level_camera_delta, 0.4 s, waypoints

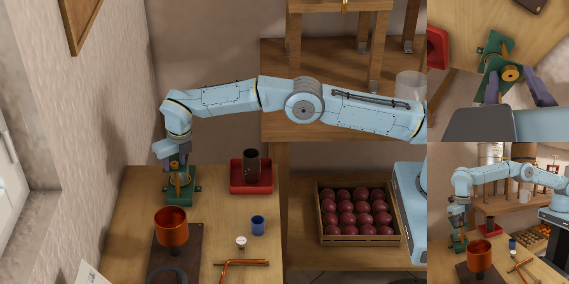R -158 1058 1247, -8 100 4, -84 -4 -54, 40. Camera 1224, -4 62 78, 100 6 0

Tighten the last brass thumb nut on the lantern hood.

R497500501501482500500
